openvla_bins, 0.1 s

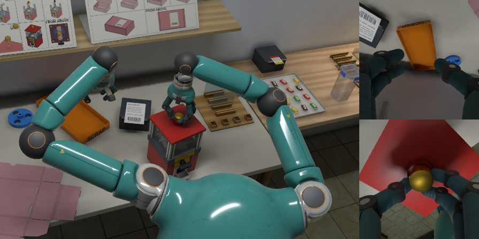R -7 -7 1511, -11 71 70, 96 25 -10, 14, tips 0 -16 144, 12 21 147, -12 10 144. L -275 -74 1479, -27 43 86, -84 33 -42, 40, tips 0 29 145, 12 -28 146, -12 -28 146. Base. Camera 1318, 12 -70 -70

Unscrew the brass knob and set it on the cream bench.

128 128 128 128 128 128 1 128 128 128 128 128 128 128 128 128 128 128 128 128 128 128 82 128 128 128 128 128 128 128 128 128 128 128 128
